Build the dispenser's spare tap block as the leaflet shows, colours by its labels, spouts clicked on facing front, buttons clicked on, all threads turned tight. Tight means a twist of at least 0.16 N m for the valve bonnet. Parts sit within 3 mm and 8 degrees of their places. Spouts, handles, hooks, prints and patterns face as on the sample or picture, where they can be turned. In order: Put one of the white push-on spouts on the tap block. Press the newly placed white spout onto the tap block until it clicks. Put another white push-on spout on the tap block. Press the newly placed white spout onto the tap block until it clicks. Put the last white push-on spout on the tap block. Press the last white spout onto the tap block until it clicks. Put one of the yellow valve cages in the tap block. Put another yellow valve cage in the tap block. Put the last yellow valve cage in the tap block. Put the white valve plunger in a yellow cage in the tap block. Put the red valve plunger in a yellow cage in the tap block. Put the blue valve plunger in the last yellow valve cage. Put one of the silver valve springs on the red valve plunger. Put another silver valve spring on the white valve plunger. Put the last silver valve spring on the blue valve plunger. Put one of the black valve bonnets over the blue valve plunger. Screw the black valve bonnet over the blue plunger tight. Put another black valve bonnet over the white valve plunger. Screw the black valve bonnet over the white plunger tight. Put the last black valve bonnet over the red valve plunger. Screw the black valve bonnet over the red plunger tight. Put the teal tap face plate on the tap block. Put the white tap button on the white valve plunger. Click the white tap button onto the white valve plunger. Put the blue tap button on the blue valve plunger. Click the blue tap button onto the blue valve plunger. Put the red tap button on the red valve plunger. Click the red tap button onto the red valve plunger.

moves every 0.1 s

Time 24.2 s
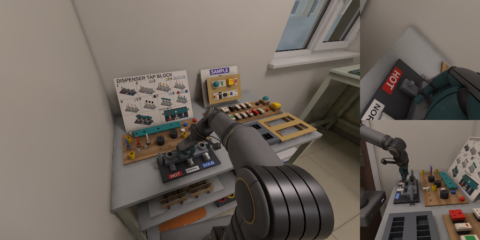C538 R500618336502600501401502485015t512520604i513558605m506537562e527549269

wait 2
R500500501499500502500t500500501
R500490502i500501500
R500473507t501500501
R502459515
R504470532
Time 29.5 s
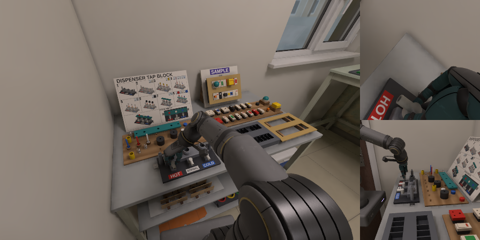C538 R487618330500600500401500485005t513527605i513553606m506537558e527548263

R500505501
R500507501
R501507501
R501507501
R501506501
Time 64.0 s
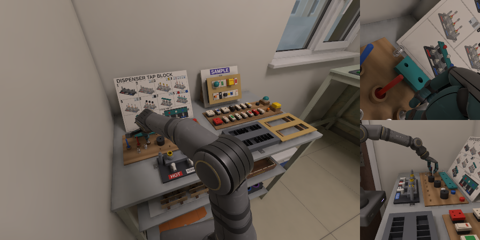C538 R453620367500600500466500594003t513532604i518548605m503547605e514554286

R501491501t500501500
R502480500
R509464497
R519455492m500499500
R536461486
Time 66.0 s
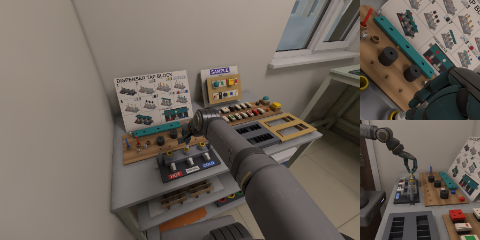C538 R501604347500600500466500594001t513533605i518547605m503546605e531551248

R500503501t499501499
R500508501
R500513501
R500515500
R500516500t500501500
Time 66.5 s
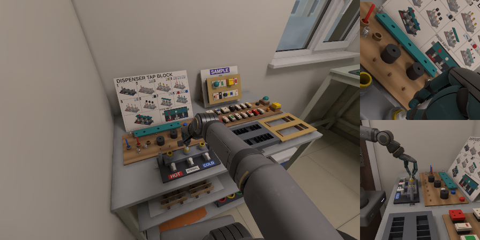C538 R501608347500600500466500594000t513533604i518547605m503546606e531550248

R500515500
R500512501
R501507501
R501503501
hold
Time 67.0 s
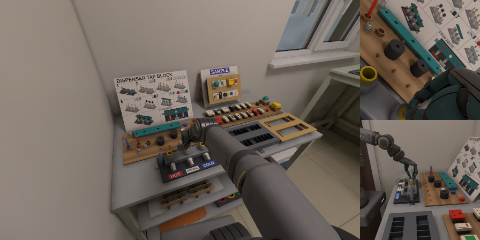C538 R501612347500600500466500594001t513533605i518547605m503546606e531550249

hold
hold
R496495499
R492492498
R483492495
R477496493
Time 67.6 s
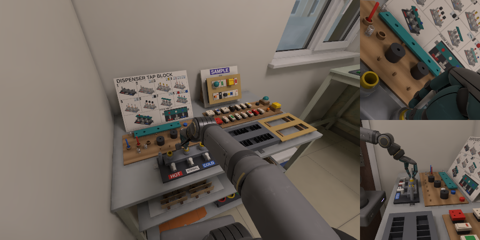C538 R499610346500600500466500594001t513533605i518547605m503546606e531550248

R477505492
R482514494
R490520497
R496521499
R499516501
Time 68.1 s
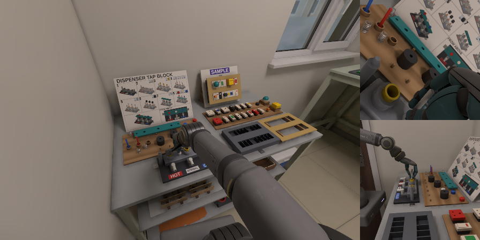C538 R492615344500600500466500594001t513533605i518547605m503546606e530550248

R500512501
R500509501
R500508500
hold
hold
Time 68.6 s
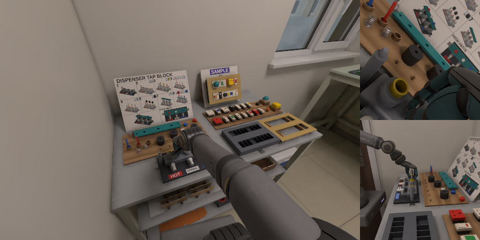C538 R492619344500600500466500594001t513533605i518546605m503545605e529550250

hold
R501501501
R501500501t500501500
Rt500499500i500501500
R501498501t500498500i500502500m500502500
R500493501t500498500i500503500m500503500
R500487501t500497500i500503500m500504500
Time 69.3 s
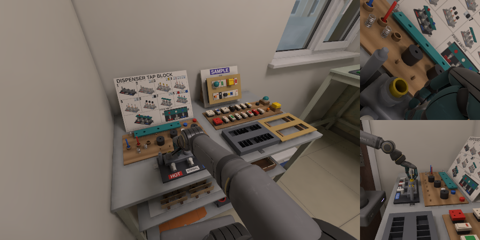C538 R492619344500600500466500594004t514531605i518548605m503547605e529550249

R500483501t500494500i500506500m500506500
R500483501t499493499i500506500m500507500
R501488501
Rt499497500
R501498501
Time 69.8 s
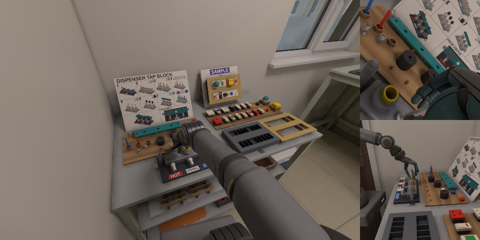C538 R492613344500600500466500594018t513524604i518555605m503555605e530550248

R500499501
hold
hold
hold
hold
Rt500505500i500498500m500497500
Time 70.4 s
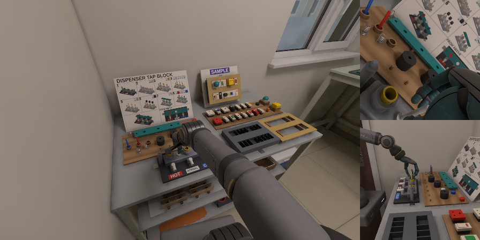C538 R492613344500600500466500594019t512523605i518555605m503555605e530550248

Rt500506500i500496500m500496500
R501500501t500506500i500496500m500496500
Rt500505500i500496500m500495500
Rt500504500i500496500m500495500
Rt500501499i500499500m501500500
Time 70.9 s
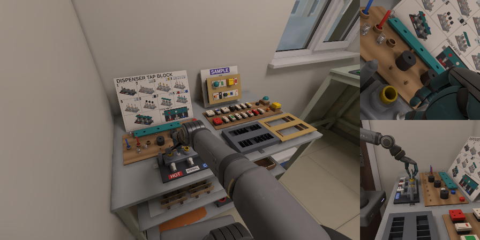C538 R492613344500600500466500594005t513531605i518549605m503548605e530550248

Rt500503499i500499500m501500500
Rt500501500i500498500m500499500
Rt500501500i500499500m500499500
hold
Rt500502500m500499500
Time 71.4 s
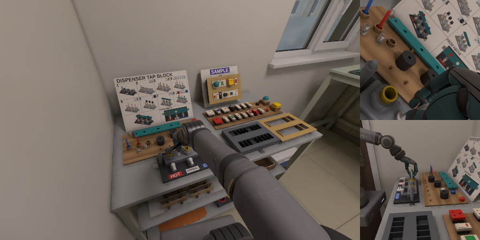C538 R492613344500600500466500594003t513532604i518548605m504548605e530550248

hold
hold
Ri500499500
Rm500498499
hold
Ri500499500
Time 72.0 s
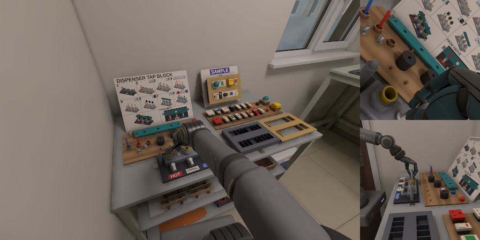C538 R492613344500600500466500594001t513533605i518547605m504548605e530550248

hold
hold
R500494501m500499500
R501486501
R502476501
R506471502
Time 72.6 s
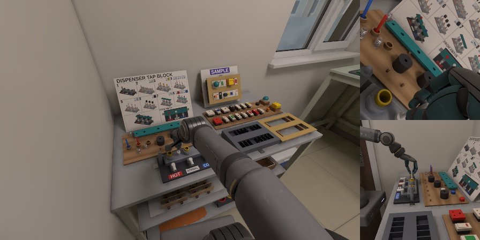C538 R492608344500600500466500594001t513533605i518546605m503548606e530551247

R515476506
R524486509
R525497510
R521503508
R512504505
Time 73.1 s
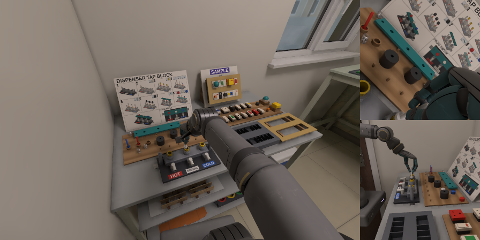C538 R500604347500600500466500594001t513533605i518546605m503548606e531551247

hold
R502501501
hold
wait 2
R500502501
R500504501
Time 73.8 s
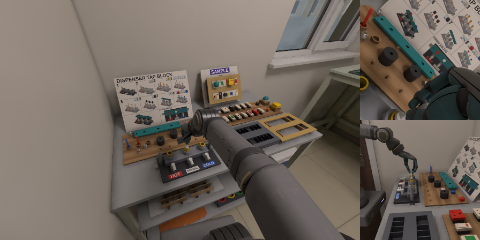C538 R501605347500600500466500594001t513533605i518546605m503548606e531551248

R500506501
R500506501
hold
hold
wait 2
R501505501
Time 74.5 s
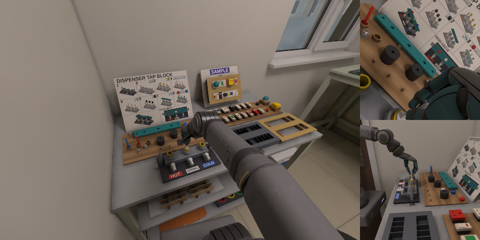C538 R501606347500600500466500594001t513533605i518546605m503548606e531551248

R501511500
R500515500
R500516500
R500511501
hold
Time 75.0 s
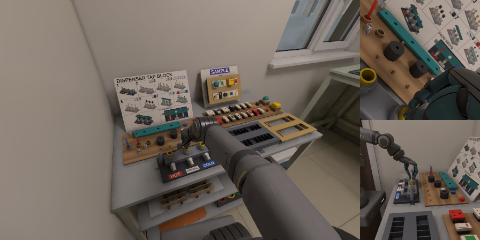C538 R501611347500600500466500594001t513533605i518546605m503548606e531550249

hold
hold
R501500501499498500500
R501500501499496500500t500501500
R500499501t500499500i500501500m500501500
R500497500t500498500i500502500m500502500
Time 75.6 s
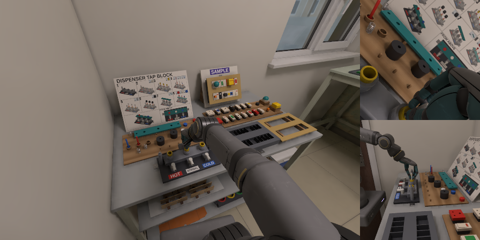C538 R501612347500600500463500593002t513533605i518547605m503548606e531550249

R500490500t500497500i500503500m500503500
R500481501t500497500i500503500m500503500
R500465501t500492500i500508500m500507500
R497453502i500506500m500505500
R484454505
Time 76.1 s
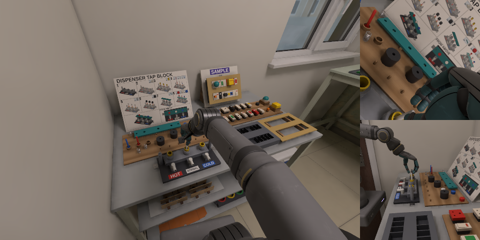C538 R501602347500600500463500593016t513526605i518554605m503555606e531550248

R467466510
R451487514
R443503517500501500500
R439513517
R438517517
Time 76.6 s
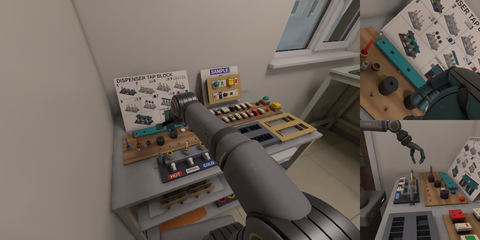C538 R482596352501600499464501593019t513524605i518555605m503555606e527549258

R438517517501501501500
R439518517
R439517518500501501500
R439517517500501501500
R443516516
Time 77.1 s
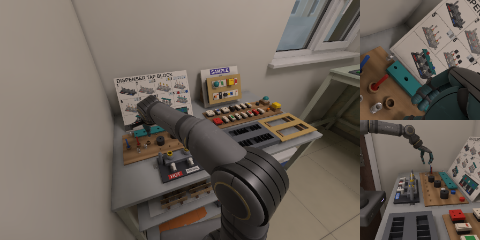C538 R457603359500600499465501594019t513524605i518555605m503556606e519550277

R449516514501501500500
R464517510
R478517507
R492512503
R498506502500500501500
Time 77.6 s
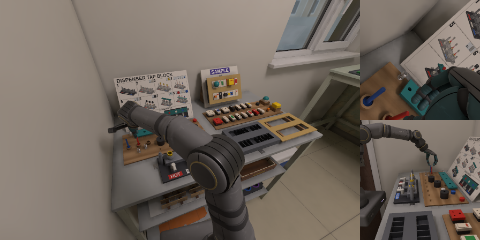C538 R442610363501600500466500594019t513524605i518555605m503556606e511555288

hold
hold
R501499500
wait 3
R501499500
hold
hold
R501504500t500506500i500496500m500494500
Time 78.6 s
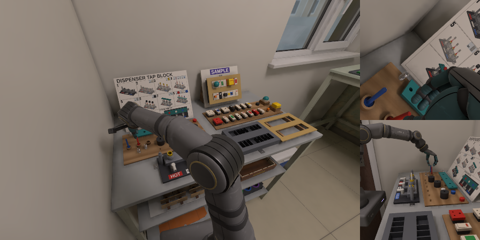C538 R442610363500600500466500594019t513524605i518555605m503556606e511555288

R501510500
R502518500t500506500i500495500m500494500
R501522500t500505500i500495500m500495500
R501521500t500502499i500497500m500499499
R501518500t500503499m500498499
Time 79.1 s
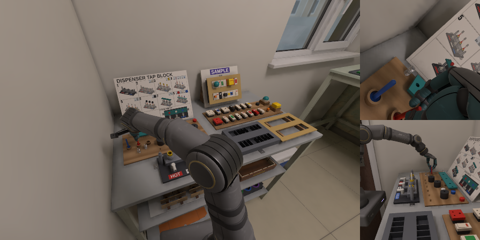C538 R442617363500600500466500594004t513531605i518548605m503548606e511555288

R501511500t500501500i500498500
R501505500m500499500
hold
hold
Rt500502499i500498499m500499500
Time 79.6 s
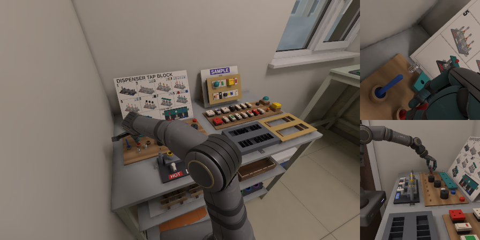C538 R442620363500600500466500594002t513532605i518547605m503547605e511556288

hold
hold
R501491501
R501480500
R503462500
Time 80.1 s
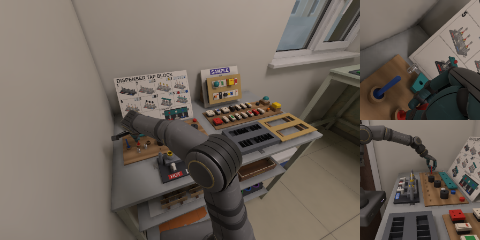C538 R442618363500600500466500594001t513533604i518546605m503546605e511555288

R507450497
R522452489
R538464479
R553481471
R559492468m500499499
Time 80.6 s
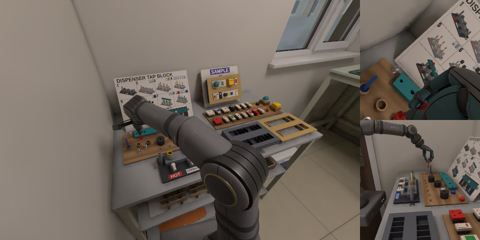C538 R452601357500600500466500594001t513533604i518546605m503546605e518551277

R562498467
R562500467i500500501
R560500469m500499500
R554502471
R541507479i500499499
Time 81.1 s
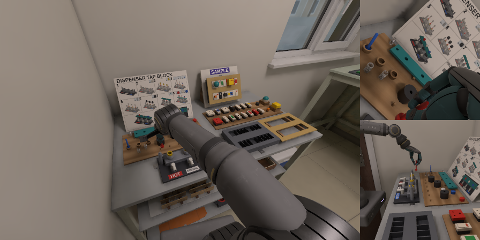C538 R476601344499600500466500594001t513533604i518546606m503546605e528549253

R526511487
R513510494
R505506498
hold
hold
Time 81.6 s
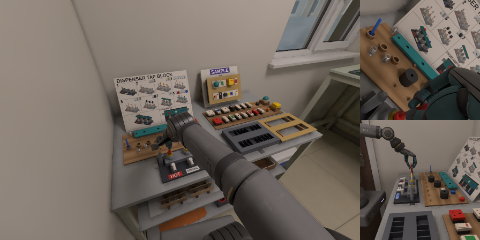C538 R483604340500600500466500594001t513533604i518546605m503546605e531551248

hold
hold
hold
hold
R500501502
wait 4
R501500501
R501501501
R501503501
